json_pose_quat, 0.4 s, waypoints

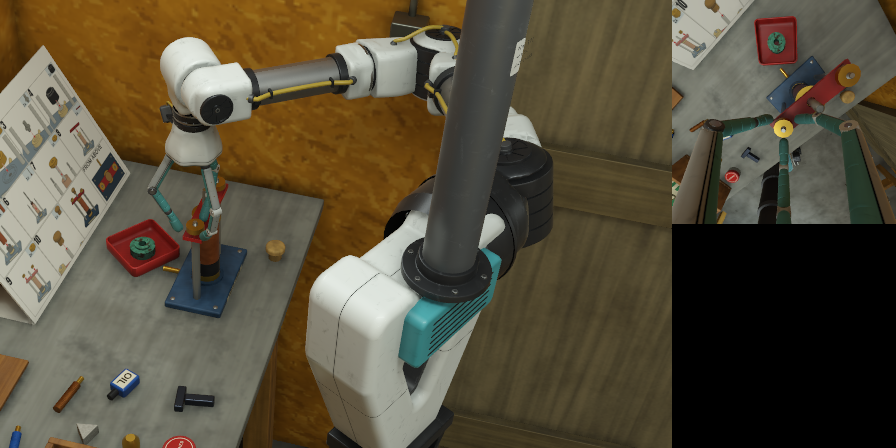R 530 -186 1000, 0 0 -100, -68 -73 0, 38, tips 0 -26 200, 22 12 200, -22 13 199. Base. Camera -365 636 2078, 45 -60 -66, -76 -65 8
{"arm": {"position": [0.530, -0.186, 1.000], "rotation": [0.002, -0.931, 0.366, 0.002], "gripper": 0.038, "thumb": [0.000, -0.026, 0.200], "index": [0.022, 0.012, 0.200], "middle": [-0.022, 0.013, 0.199]}, "base": [0.000, 0.000, 0.000]}

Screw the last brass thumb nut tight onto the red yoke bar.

{"arm": {"position": [0.530, -0.185, 1.000], "rotation": [0.001, -0.924, 0.382, -0.002], "gripper": 0.026, "thumb": [0.000, -0.018, 0.200], "index": [0.017, 0.009, 0.200], "middle": [-0.018, 0.011, 0.200]}}
